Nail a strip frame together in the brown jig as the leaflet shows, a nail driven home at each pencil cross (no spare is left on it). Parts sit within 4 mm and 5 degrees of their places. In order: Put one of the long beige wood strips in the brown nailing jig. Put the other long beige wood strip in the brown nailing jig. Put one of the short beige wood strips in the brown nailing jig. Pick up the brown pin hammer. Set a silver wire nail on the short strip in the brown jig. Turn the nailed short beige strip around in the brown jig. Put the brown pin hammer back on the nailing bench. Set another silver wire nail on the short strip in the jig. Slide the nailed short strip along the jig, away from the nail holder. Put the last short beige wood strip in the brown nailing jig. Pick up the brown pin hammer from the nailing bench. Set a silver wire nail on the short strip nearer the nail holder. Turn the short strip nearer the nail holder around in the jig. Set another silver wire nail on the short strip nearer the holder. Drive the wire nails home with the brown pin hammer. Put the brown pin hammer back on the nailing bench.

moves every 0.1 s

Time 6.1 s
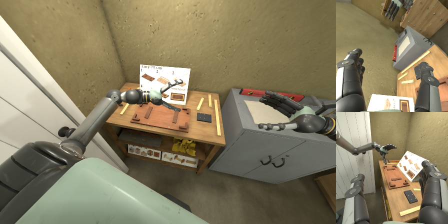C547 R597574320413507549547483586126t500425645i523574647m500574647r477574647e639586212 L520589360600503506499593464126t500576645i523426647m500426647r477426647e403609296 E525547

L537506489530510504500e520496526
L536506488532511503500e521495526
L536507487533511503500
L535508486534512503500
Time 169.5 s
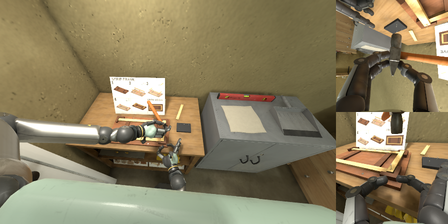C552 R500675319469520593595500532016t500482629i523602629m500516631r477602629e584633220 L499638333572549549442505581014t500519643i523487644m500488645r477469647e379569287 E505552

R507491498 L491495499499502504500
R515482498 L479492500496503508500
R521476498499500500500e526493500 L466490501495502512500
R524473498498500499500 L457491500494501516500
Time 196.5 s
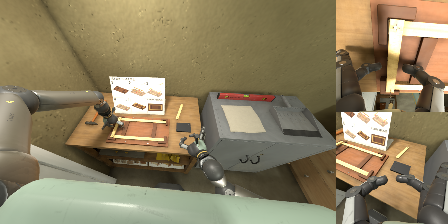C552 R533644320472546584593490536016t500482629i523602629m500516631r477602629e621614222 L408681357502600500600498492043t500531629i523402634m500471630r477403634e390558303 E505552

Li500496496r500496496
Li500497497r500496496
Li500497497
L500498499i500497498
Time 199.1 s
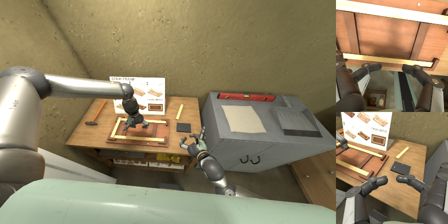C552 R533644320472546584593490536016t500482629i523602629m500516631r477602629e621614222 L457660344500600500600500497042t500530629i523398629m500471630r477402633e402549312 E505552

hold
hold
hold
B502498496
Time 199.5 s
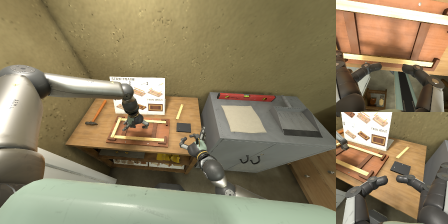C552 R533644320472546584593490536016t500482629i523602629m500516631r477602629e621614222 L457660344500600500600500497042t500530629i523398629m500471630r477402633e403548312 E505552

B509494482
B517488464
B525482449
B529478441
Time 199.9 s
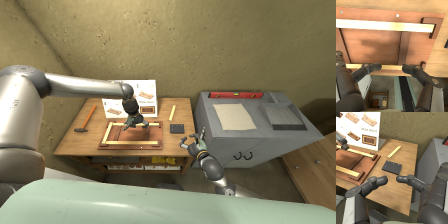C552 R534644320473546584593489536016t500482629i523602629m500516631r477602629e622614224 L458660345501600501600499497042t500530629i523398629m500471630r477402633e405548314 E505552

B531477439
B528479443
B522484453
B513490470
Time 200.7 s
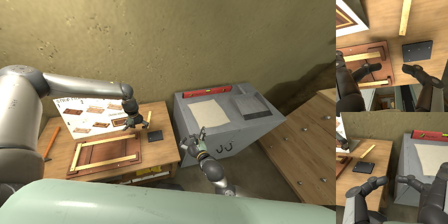C552 R533644319472546584593490536016t500482629i523602629m500516631r477602629e621614223 L457660344500600501600500497042t500530629i523398629m500471630r477402633e403548313 E505552

hold
hold
hold
hold
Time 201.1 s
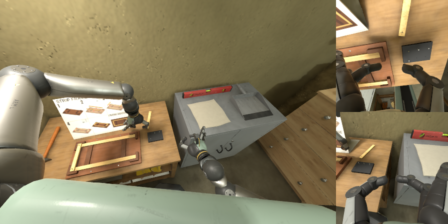C552 R533644320472546584593490536016t500482629i523602629m500516631r477602629e620614222 L457660344500600500600500497042t500530629i523398629m500471630r477402633e402548312 E505552

hold
hold
L508494500499500500500t500497500m500502500r500495496
L516491503498501500500t500495500m500505500
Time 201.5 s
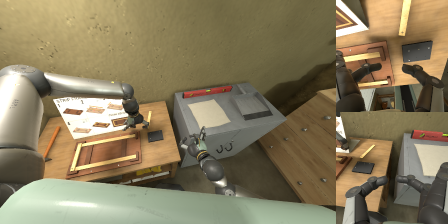C552 R533644320472546584593490536016t500482629i523602629m500516631r477602629e621614222 L458659344500600500600500497041t500530629i523398629m500471630r477402633e404548313 E505552

L520496516498502500500
L521504529498502500500t500500499m500501500
L519511538498501500500t500497498i500502502m500505498r500500499
L515516541t500499500i500499500m500502500r500499499
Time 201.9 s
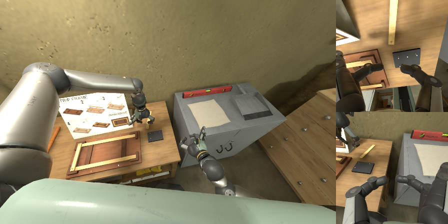C552 R533644320472546584593490536016t500482629i523602629m500516631r477602629e620614222 L466660355500600496600500495034t500527629i523398629m500475630r477399631e416550319 E505552

L510520540501500500500t500499499i500501501m500504499
L505521538503500500500t500496499i500503503m500508498r500501500
L499523535504500500500t500501500i500500499m500500501r500497497
L493523529t500500501i500498498m500497502r500496496
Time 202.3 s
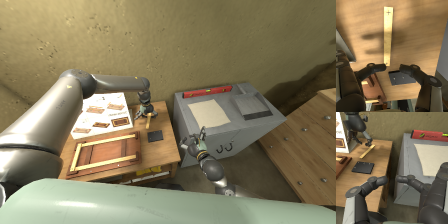C552 R533644319472546584593490536016t500482629i523602629m500516631r477602629e620614222 L469670372500600498600500495026t500524628i523400632m500481629r477403634e431558322 E505552

L491520520502499500500m500495502r500496496
L490515512502499500500r500496496
L494507505
hold
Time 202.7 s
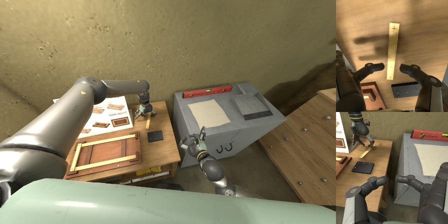C552 R533644319472546584593490536016t500482629i523602629m500516631r477602629e620614222 L466676378500600500600500496031t500525629i523397629m500477631r477402633e436564322 E505552

L499499499r500493494
hold
L499500499r500496496
L499507499
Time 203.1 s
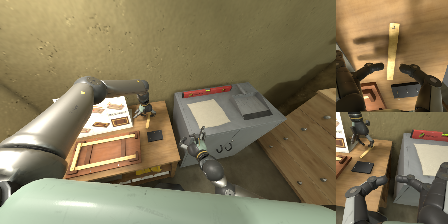C552 R533644319472546584593490536016t500482629i523602629m500516631r477602629e620614222 L466676378500600500600500496031t500525629i523397629m500476631r477397629e436564322 E505552

L499515498
L500519497r500497497
L500518498501501500500r500496496
L500514499r500496496
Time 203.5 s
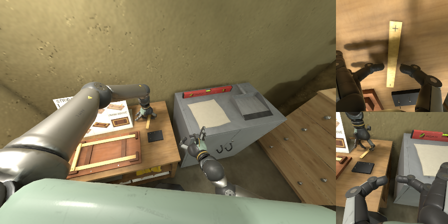C552 R533644319472546584593490536016t500482629i523602629m500516631r477602629e620614222 L466684378500600500600500495031t500525629i523397629m500476631r477401632e439569321 E505552

L499510498r500496496
L500505498r500496496
Lr500496496
Lr500497498
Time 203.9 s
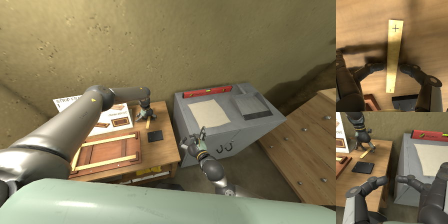C552 R533644319472546584593490536016t500482629i523602629m500516631r477602629e620614222 L466687378500600501600500495031t500525629i523397629m500476631r477401632e441572321 E505552

L499499499500500500500
Lr500497497
hold
Lt500498500m500502500
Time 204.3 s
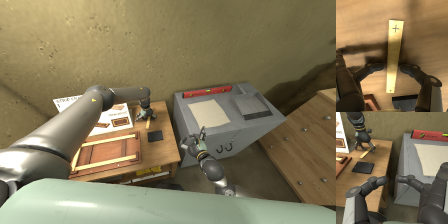C552 R533644319472546584593490536016t500482629i523602629m500516631r477602629e620614222 L466687378500600501600500495031t500525629i523397629m500476631r477398630e441572321 E505552

Lt500495500m500505500
hold
Lt500496500m500505500
Lt500497500m500505500
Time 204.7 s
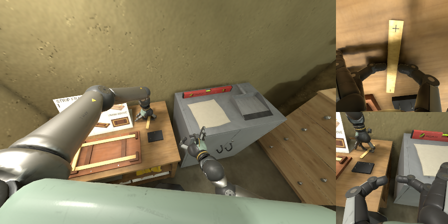C552 R533644319472546584593490536016t500482629i523602629m500516631r477602629e620614222 L466687378500600501600500495022t500521629i523397629m500482631r477398629e441572321 E505552

Lt500497500m500505500
Lt500497500m500502500
Lt500500499i500501501m500503498r500501501
Lt500497497i500505504m500509495r500504504
Lt500494495i500506505m500514492r500506505
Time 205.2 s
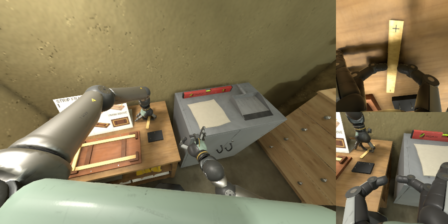C552 R533644319472546584593490536016t500482629i523602629m500516631r477602629e620614222 L466687378500600501600500495019t500520629i523398630m500484630r477398630e441572321 E505552

Lt500492495i500506505r500506505
Lt500491496i500506505m500513494r500506505
Li500506505r500506505
Li500506505r500506505
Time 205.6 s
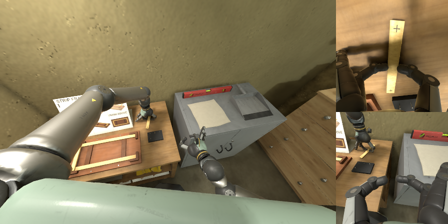C552 R533644319472546584593490536016t500482629i523602629m500516631r477602629e620614222 L466687378499600501600501495017t500519628i523403634m500485630r477403634e441571321 E505552

Li500506505r500507505
L501499498i500506505m500514493r500508505
L501490498i500507505r500507505
L501480497
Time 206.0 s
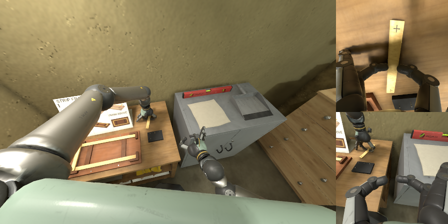C552 R533644319472546584593490536016t500482629i523602629m500516631r477602629e620614222 L466685378499600501600501495017t500519628i523408638m500485630r477409638e440570321 E505552

L504474489500499499500r500507504
L509472478499498499500
L508472466498496499500
L504473458497494498500m500514492r500504502
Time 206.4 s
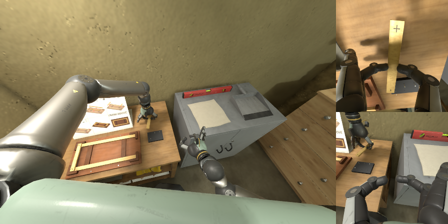C552 R533644319472546584593490536016t500482629i523602629m500516631r477602629e620614222 L469674370500600500600500498017t500519628i523413642m500485631r477415642e429560321 E505552

L491480455496493498500r500505502
L478487455496492498500
L470497458498491499500r500504502
L466505458500492500500
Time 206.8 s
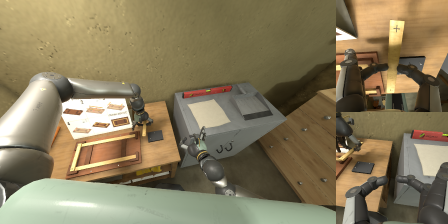C552 R533644319472546584593490536016t500482629i523602629m500516631r477602629e620614222 L461669351503600497599498510017t500519628i523413642m500485631r477420644e410556316 E505552

L468510457502494501500e463501480
L473512456502495501500
L479513455502495501500
L484513456501496501500
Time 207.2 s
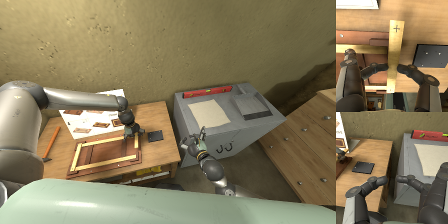C552 R533644320472546584593490536016t500482629i523602629m500516631r477602629e621614222 L450674333502600500598498519017t500519628i523413642m500485631r477421645e395558307 E505552

L489510464
L495506475500499500500
L498503486
hold
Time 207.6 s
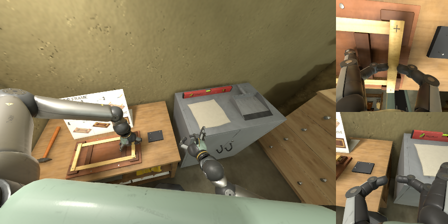C552 R533644320472546584593490536016t500482629i523602629m500516631r477602629e621614223 L447678322501600501598499521017t500519628i523413642m500485631r477421645e390560302 E505552

L500499499
hold
Li500497498r500493496
Lr500491495
Lr500491495
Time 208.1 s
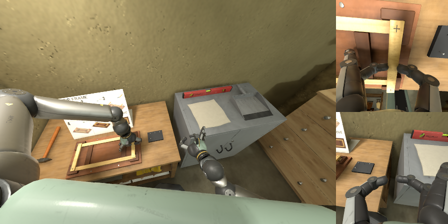C552 R533644320472546584593490536016t500482629i523602629m500516631r477602629e621614222 L446678321501600500598499521017t500519628i523413641m500485631r477417643e390560302 E505552

Li500497498r500491495
Li500497498r500491494
Li500497498r500492494
Li500497498r500492494
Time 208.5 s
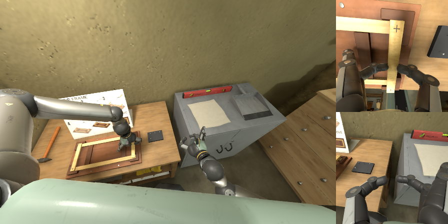C552 R533644320472546584593490536016t500482629i523602629m500516631r477602629e621614222 L446678322501600500598499521017t500519628i523411640m500485631r477407636e390560302 E505552

Li500497498r500492494
hold
hold
L501503499501500500500
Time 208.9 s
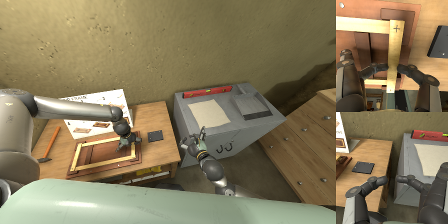C552 R533644320472546584593490536016t500482629i523602629m500516631r477602629e621614222 L446678322501600500598499521017t500519628i523408638m500485631r477399631e390560302 E505552

L501506500
L501507500
L501507499
hold
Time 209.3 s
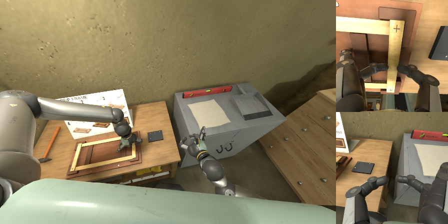C552 R533644320472546584593490536016t500482629i523602629m500516631r477602629e621614222 L447681322501600501598499521017t500519628i523408638m500485631r477399631e391562302 E505552

L500501499
hold
hold
Lt500494497i500498498m500511494r500498498
Lt500498499i500499499m500504498r500499499
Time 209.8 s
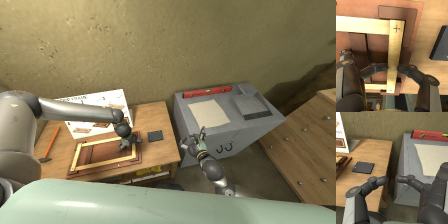C552 R533644320472546584593490536016t500482629i523602629m500516631r477602629e621614222 L447681322501600501598499521017t500519628i523408638m500485630r477399630e391562303 E505552

Lt500501500i500501500m500500501r500501500
Li500499499m500499500r500501501
Lt500501500i500498499
Lt500501500i500498499m500499500
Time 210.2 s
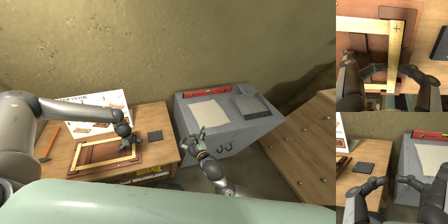C552 R533644320472546584593490536016t500482629i523602629m500516631r477602629e621614223 L447681322501600501598499521020t500521628i523410640m500484631r477399630e391562303 E505552

Lt500503500m500497500
Lt500507501i500494496m500491500
Lt500511501i500493495m500488499r500499499
Lt500510502m500490500
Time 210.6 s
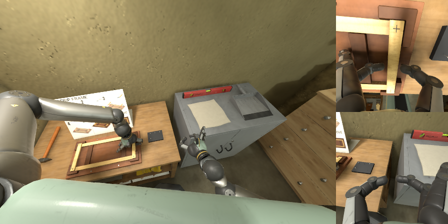C552 R533644320472546584593490536016t500482629i523602629m500516631r477602629e621614222 L447681322501600501598499521035t500528629i523405636m500475630r477399630e391562302 E505552

Lt500505501i500496496m500494500
Li500495495r500499499
Li500494495
Lt500500499
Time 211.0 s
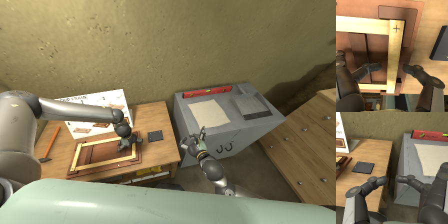C552 R533644320472546584593490536016t500482629i523602629m500516631r477602629e621614222 L447681322501600501598499521043t500531630i523399630m500471631r477398629e391562302 E505552

hold
hold
hold
L500489499
L500479499
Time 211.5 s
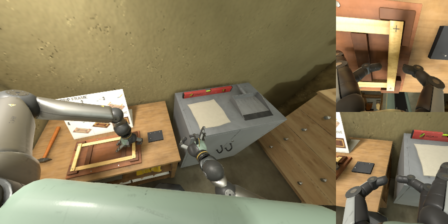C552 R533644320472546584593490536016t500482629i523602629m500516631r477602629e621614222 L447678322501600501598498521043t500531629i523398629m500471631r477398629e390561302 E505552

L501471499e495482499
L500467499
L500470499
L501476499
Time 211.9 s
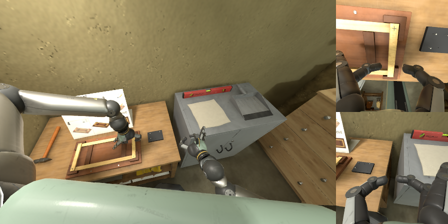C552 R533644320472546584593490536016t500482629i523602629m500516631r477602629e621614223 L447665322501600502598498521043t500531629i523398629m500471631r477398629e387554301 E505552

L500487499
L500495499500501500500
hold
hold
